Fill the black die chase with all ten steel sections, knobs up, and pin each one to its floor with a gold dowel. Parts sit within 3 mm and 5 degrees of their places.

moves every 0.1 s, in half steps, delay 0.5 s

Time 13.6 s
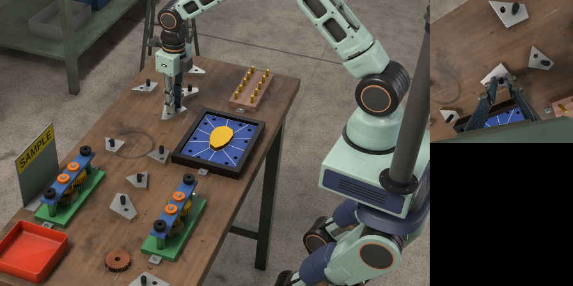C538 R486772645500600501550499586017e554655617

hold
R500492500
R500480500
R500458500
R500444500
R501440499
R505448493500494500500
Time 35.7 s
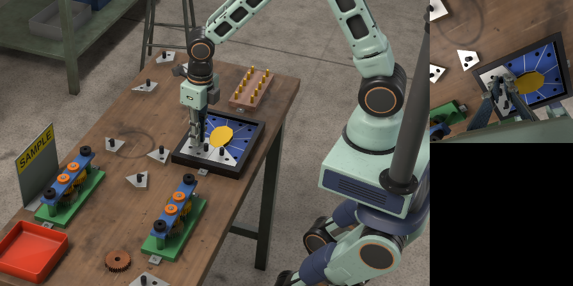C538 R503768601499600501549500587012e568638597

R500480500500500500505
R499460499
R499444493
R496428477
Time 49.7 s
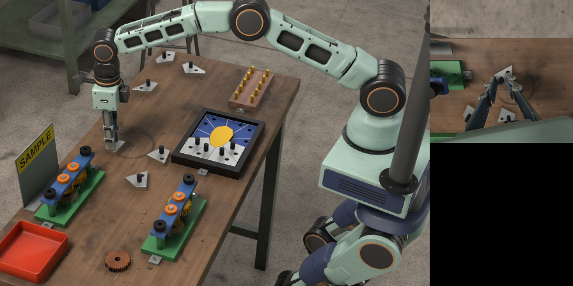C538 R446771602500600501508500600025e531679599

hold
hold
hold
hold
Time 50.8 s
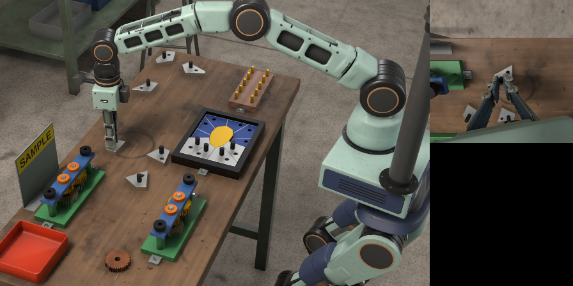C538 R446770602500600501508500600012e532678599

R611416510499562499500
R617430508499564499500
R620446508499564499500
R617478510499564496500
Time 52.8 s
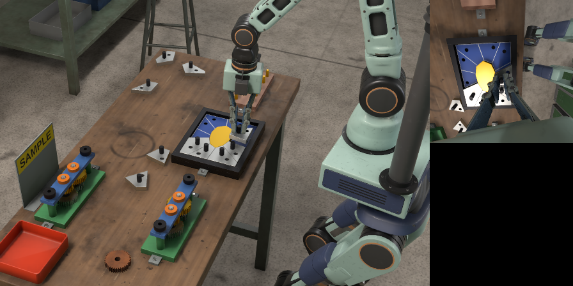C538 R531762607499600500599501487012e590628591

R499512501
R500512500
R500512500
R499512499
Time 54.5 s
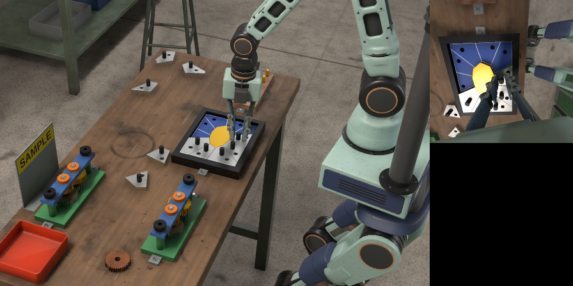C538 R531768607499600500599501488020e585630592

R470460559504488499500
R459478583507482499500
R449492599510478499500
R445498606510478499500
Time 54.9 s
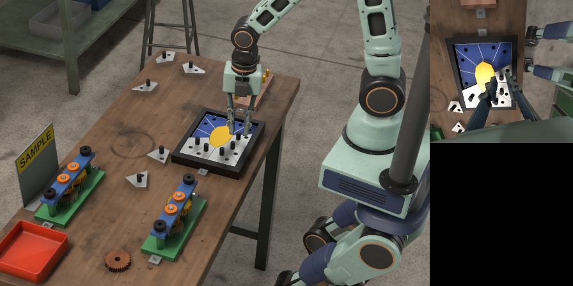C538 R530760608499600501599501488025e592628591

R445500609510476502500
R444502612510476502500
R444500612511476503500
R443500607511476503500
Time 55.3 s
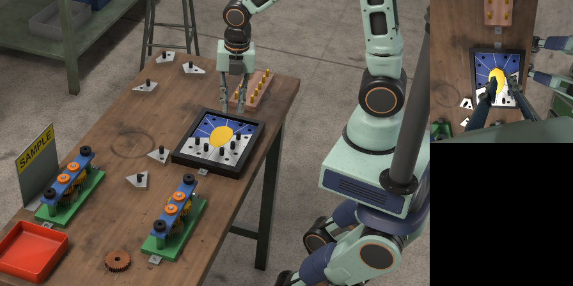C538 R523752622500600505600500500025e587630594

R443498610511474503500
R442500612512474505500
R442500612511476506500
R443500607511476506500
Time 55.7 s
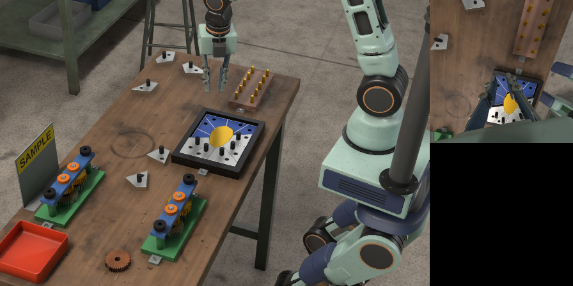C538 R511752647498599511598500518025e575636604

R442500609511476506500
R442500609511476506500
R442502609510476508500
R443508607510476508500
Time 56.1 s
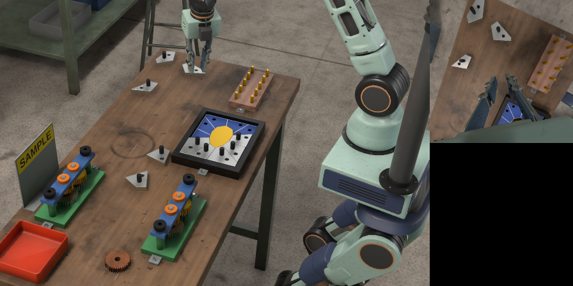C538 R499752671494598518593500536025e566644615

R451518592508478506500
R458530573508482506500
R470532551505490506500
R482524527504494504500
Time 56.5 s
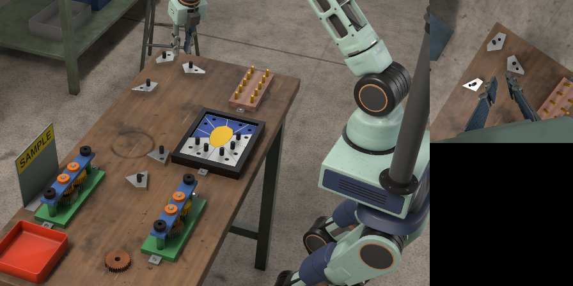C538 R486752695487597523585499552025e559658629

R491514508
R496504501
hold
hold
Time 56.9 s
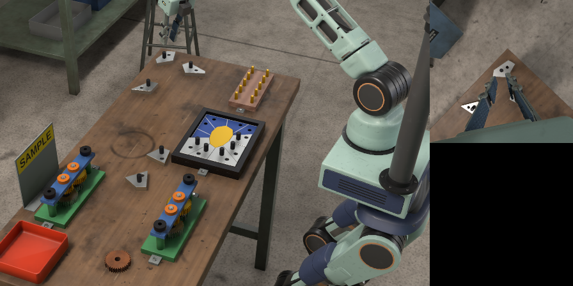C538 R477757714481595525576499564025e554674640

hold
R500510497
R500520497
R499530499
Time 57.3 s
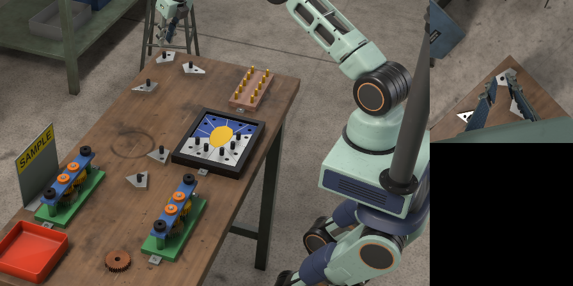C538 R475759717479594526575499566025e554676641

R499536499
R500536500
R500530500
R500524500
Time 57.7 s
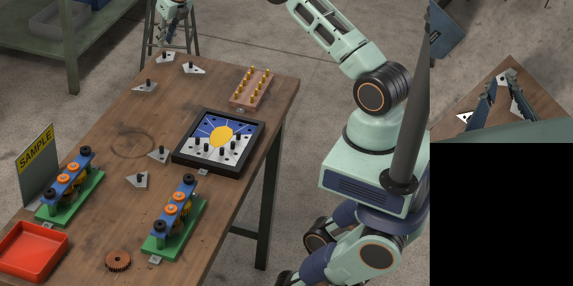C538 R475761716479594526575499566025e554676641

R500516500
R500506500
hold
hold
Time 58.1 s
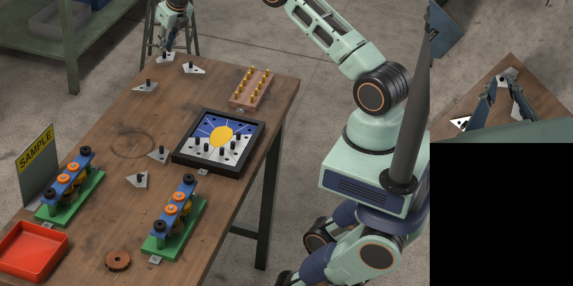C538 R475769716479594526575499566025e553678642

R500500500499500501475
hold
hold
hold
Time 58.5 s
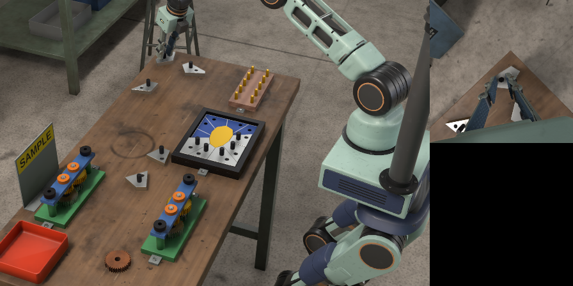C538 R475771716479594526575499566025e552679642

hold
hold
hold
hold
R500492500
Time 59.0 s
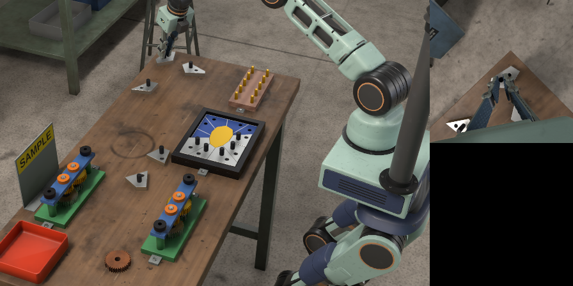C538 R475771716478594525575500566012e553679642

R500480500
R500456500
R503438495
R512424481501502499500
R522420462501504499500
R536430438500504500500
R550450420500506500500
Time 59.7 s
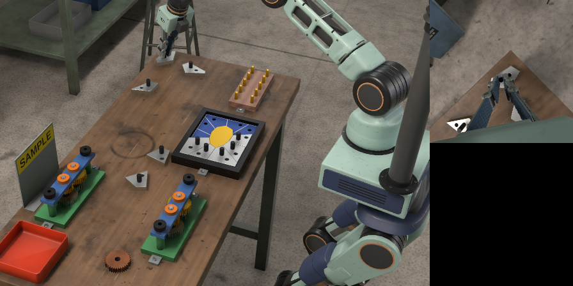C538 R475768716478594525575500566012e553677642

R557470408499508499500
R562486401499508499500e550422439
R562496398499506499500e550432439
R564498397499506499500
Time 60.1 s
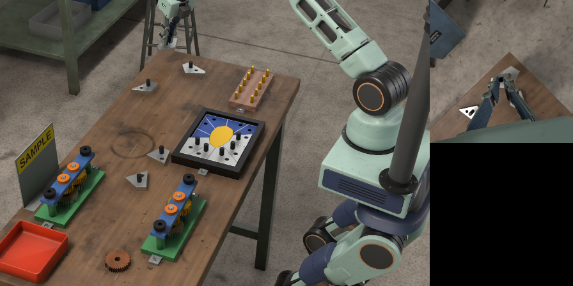C538 R479753710479594526577500564012e559662634

R564498397499508499500
R564498397499508499500
R561498400499508499500
R561500397496508498500
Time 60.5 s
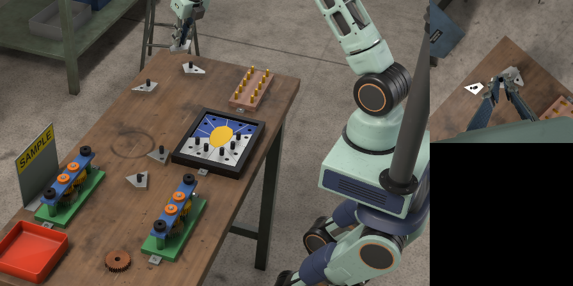C538 R491748690480594527580500560012e570644619

R562498398499508499500
R562500398499508499500
R562506398499508499500
R561514400499508499500
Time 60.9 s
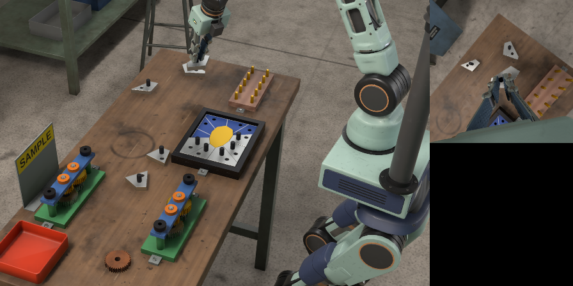C538 R505748667481594528583500556012e581633604

R558528403499506499500
R556540407499506499500
R545546425499506499500
R536544444
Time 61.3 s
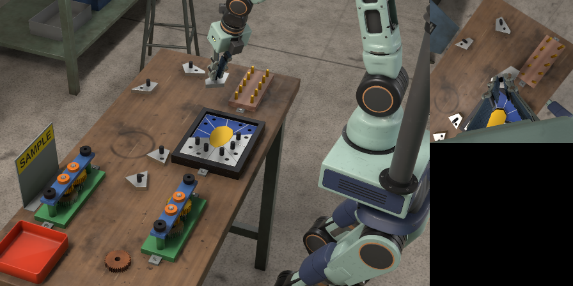C538 R519748644482594529586501551012e595627593

R520532466
R509518484499502499500
R503506495
hold
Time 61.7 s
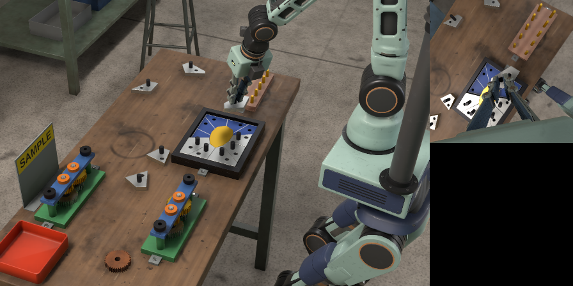C538 R531755624483594530589501546012e602626588

R500498500
hold
hold
R503498500505500503500
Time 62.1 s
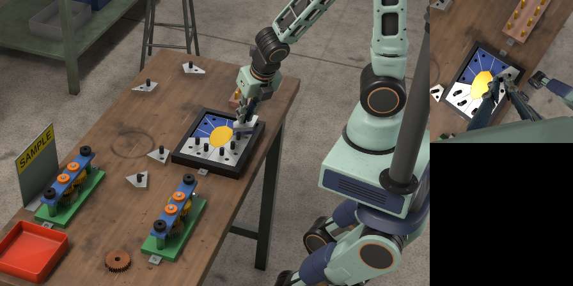C538 R535761617485594529589501545012e599626588

R503500500510500505500
R501502499
R499504499503500500500
R500508500
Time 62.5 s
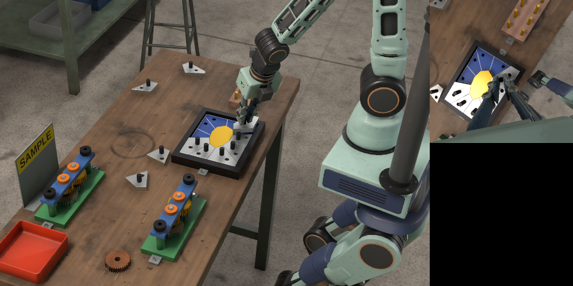C538 R535762617485594529589501545012e599626588

R501510499
R501512499
R500514500
R500514500
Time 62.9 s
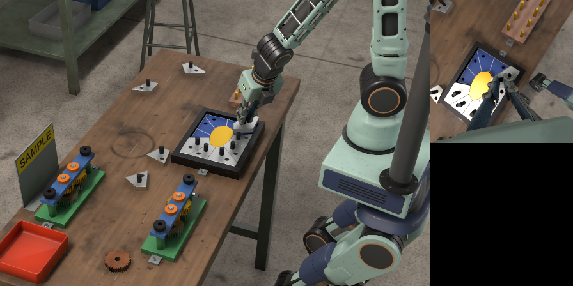C538 R535762617483593533589501545012e598626587

R499512499
R499506499
hold
hold
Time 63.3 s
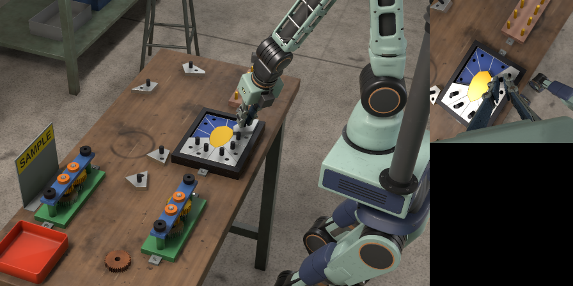C538 R535765617482593533589501545012e595627588

R500504500500500500510
R500504500500500500508
hold
hold
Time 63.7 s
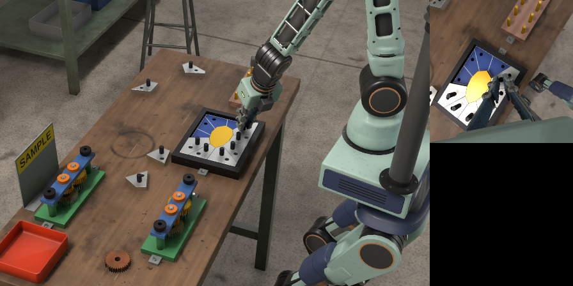C538 R535767617483593534589500545012e593627588

R500496500
R500488500
R501474499
R500458500
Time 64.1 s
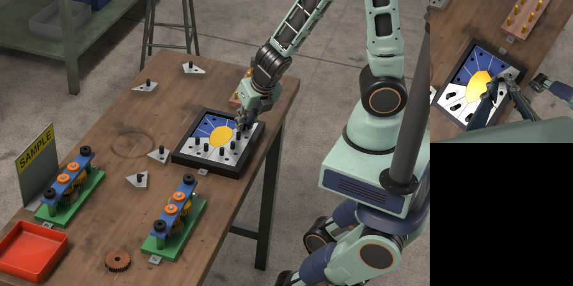C538 R535768617483593534589500545020e592628588

R492452494497496500505
R478458485496490498500
R459470470495480497500
R440486454492470494500
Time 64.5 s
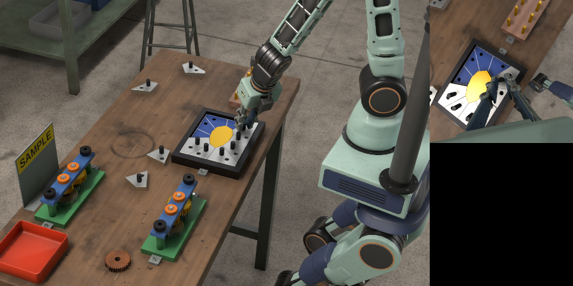C538 R535766617483593534589500545020e596627587

R425496444490464492500
R411500434489458491500
R409500431491454490500
R407500433491454490500
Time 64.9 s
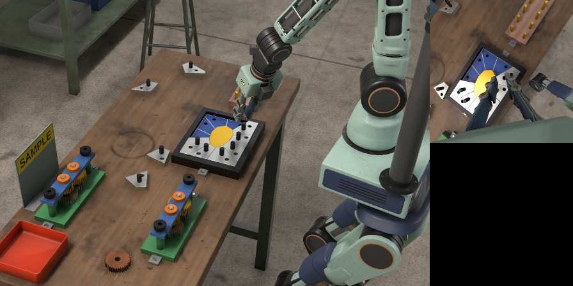C538 R532756614481593531587501550025e603626586

R410500433491456490500
R407500430492454488500
R409500431494454487500
R409500431494454487500
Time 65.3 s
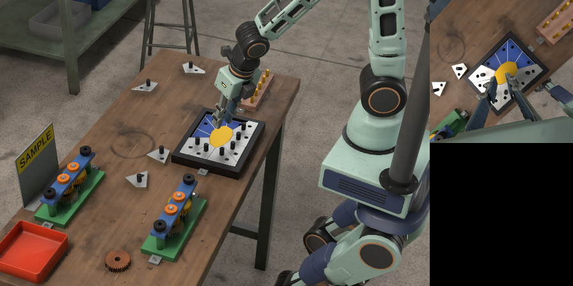C538 R514755601481596518569500573025e590628587

R411502434495456488500
R414500437498458489500
R422506443499464490500
R439516456499472493500
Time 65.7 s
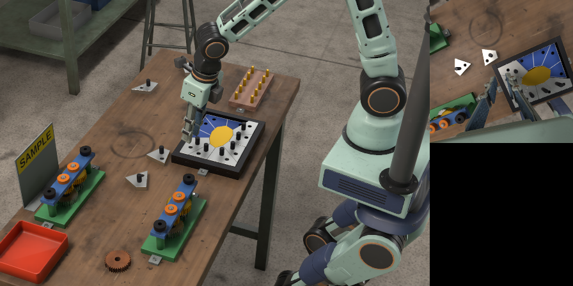C538 R494755586486599507540499592025e571635590

R462522472499482496500
R481520488499490499500
R492514494
hold
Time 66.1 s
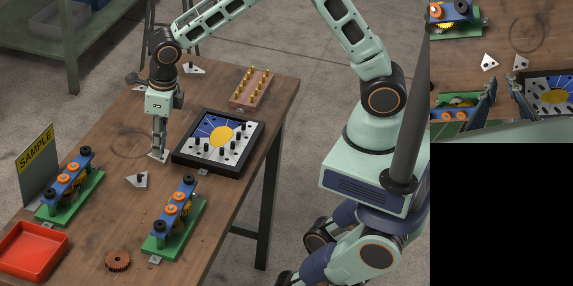C538 R475755572496600501508499600025e552649589

R500500500
hold
hold
R500510500
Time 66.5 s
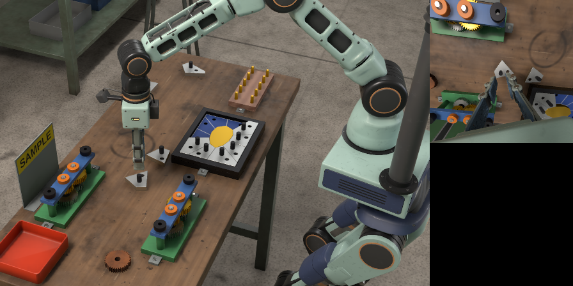C538 R468760567500600501496499600025e545656588

R500520500
R500530500
R500534500e488514508
R500536500
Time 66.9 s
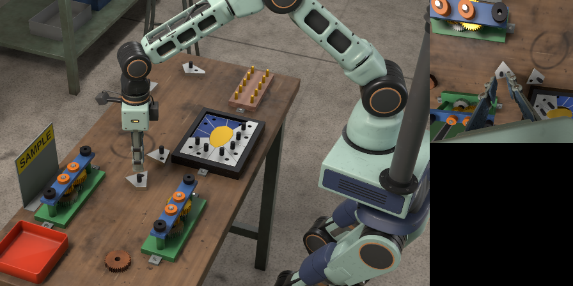C538 R467760567499600500496499600025e545655588

R499532501
R500522500
R503514500
R500506500
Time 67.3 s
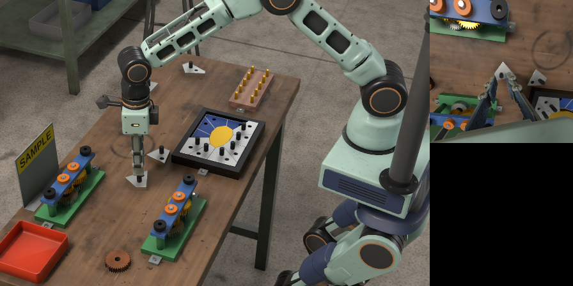C538 R467765567499600501496499600025e543658588

hold
R500500500
R500500500500500500475
R500500500
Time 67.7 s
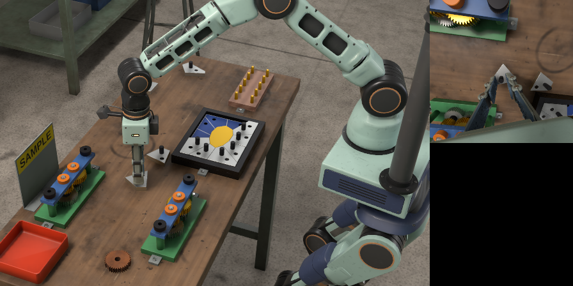C538 R467771567500600501496499600025e542660589

R500500500
hold
hold
hold
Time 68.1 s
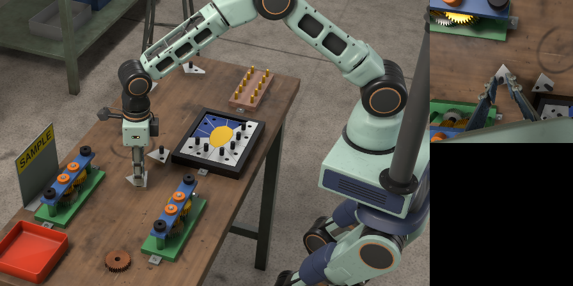C538 R467771567499600501496499600025e542660589

R500492500
R503480503
R511460512500504500500
R523444522500508500500
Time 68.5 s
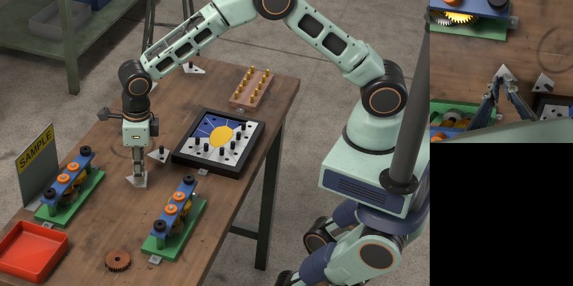C538 R467771567499600500496499600012e542660589

R540426539500516500500
R558416555500524500500
R571414570500528500500
R581416578500532500500
R584430581500534497500
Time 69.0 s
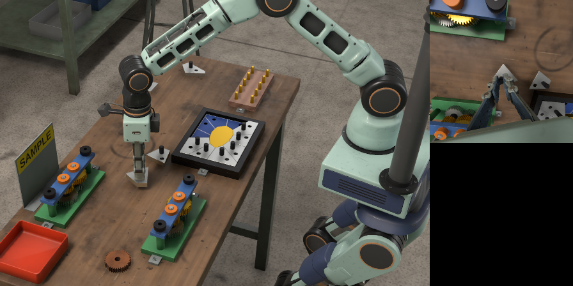C538 R469766568500600501498499600012e546655590

R585448582500534497500
R585480582500534497500
R585508582501534499500
R583534584501534499500
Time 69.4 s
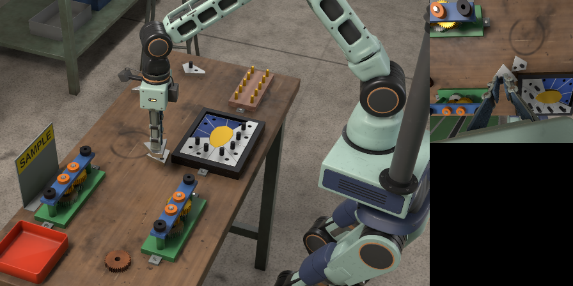C538 R482748581498600500516500599012e565639594

R584552581500532497500
R581562578500532497500
R573562572501530499500
R561554558501524499500
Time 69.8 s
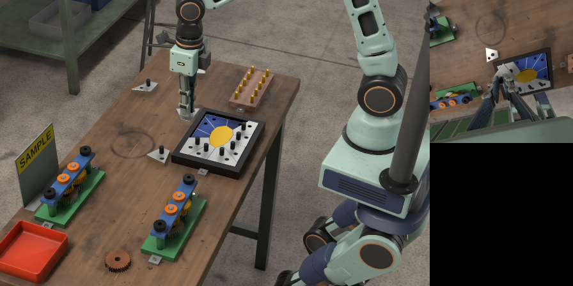C538 R501740599499600500541500591012e582631595

R546544545500518500500
R526530525500510500500
R512518511501504499500
hold
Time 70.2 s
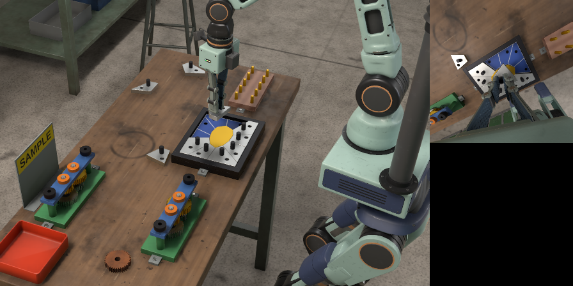C538 R519752617499600500562500578012e587630598

R500500500
hold
hold
R500502500
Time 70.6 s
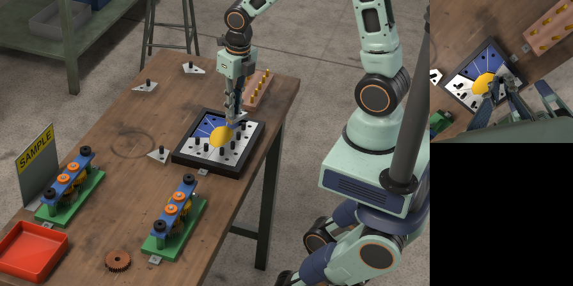C538 R528761625499600500571501570012e586630600

R499506501500502500500
R500510500
R499510499
R500512500
R500514500
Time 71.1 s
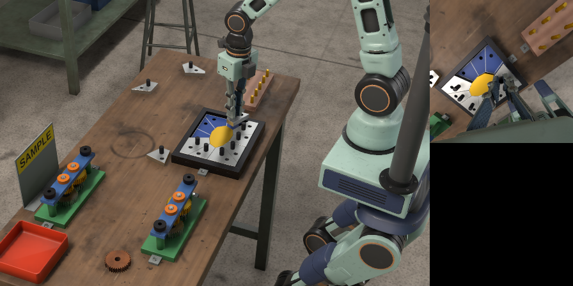C538 R528762625500600501571500570012e586631601

R501514499
R501514499
hold
hold
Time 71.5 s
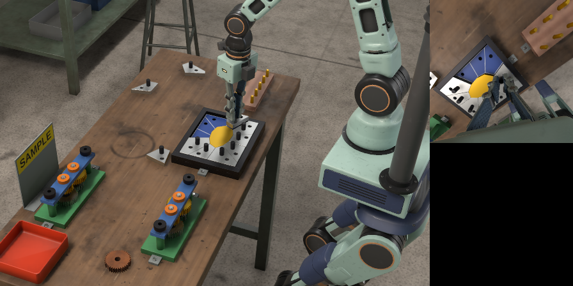C538 R528764625500600500572500570012e584631601

hold
R501502499500500500510
R501502499500500500508
hold
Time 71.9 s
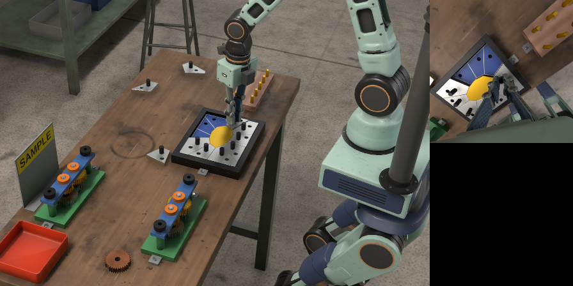C538 R528768625500600500572500570012e582632602

hold
R500494500
R500488500
R499474501
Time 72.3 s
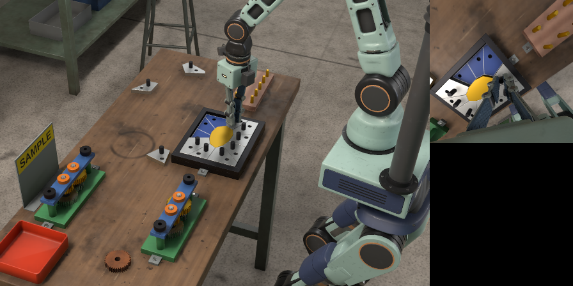C538 R528768625499600500572500570020e582632602

R499458501
R493448495500500500505
R479450486500502500500
R459460475500504500500
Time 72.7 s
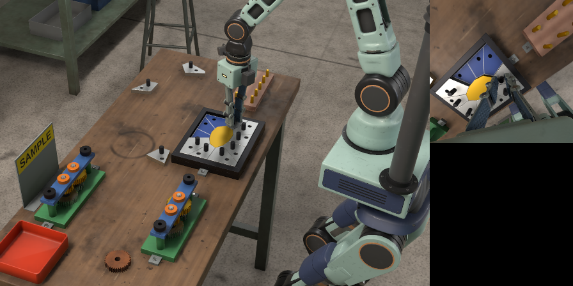C538 R528767625500600500572500570020e583632602

R441474464500508500500
R425486452500510500500
R412496447500510500500
R405500443500510500500
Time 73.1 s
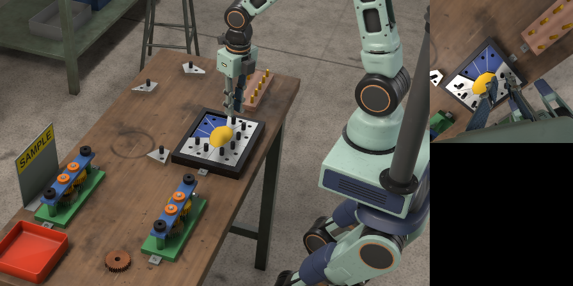C538 R526756623499600501572500569025e588630598

R403502440499512501500
R408504443499512501500
R412510447499510501500
R422520452499510501500
